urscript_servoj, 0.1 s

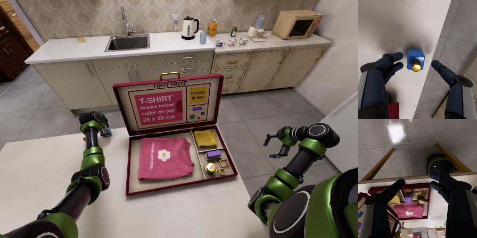R joints 53 18 106 42 -105 147, 428 -522 157, -2 26 -97, -100 -7 0, 50, tips 0 -34 146, 12 33 147, -12 34 147. L joints 19 35 60 9 -51 167, 728 423 43, 8 1 -100, 99 15 8, 59, tips 0 39 145, 12 -37 147, -12 -37 147. Torso joints 616. Base. Head -6 49. Camera 112 -8 819, 65 -6 -75, -10 -100 0
servoj([0.9170, 0.3165, 1.8493, 0.7337, -1.8313, 2.5682]) # right
rq_move(153) # right
set_thumb([0.000, -0.034, 0.146]) # right
set_index([0.012, 0.033, 0.147]) # right
set_middle([-0.012, 0.034, 0.147]) # right
servoj([0.3283, 0.6042, 1.0482, 0.1640, -0.8838, 2.9143]) # left
rq_move(136) # left
set_thumb([0.000, 0.039, 0.145]) # left
set_index([0.012, -0.037, 0.147]) # left
set_middle([-0.012, -0.037, 0.147]) # left
set_torso([0.616])
set_base([0.000, 0.000, 0.0000])
set_head([-0.0989, 0.8510])

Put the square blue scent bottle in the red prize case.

rq_move(154) # right
servoj([0.3281, 0.6041, 1.0312, 0.1663, -0.8657, 2.9111]) # left
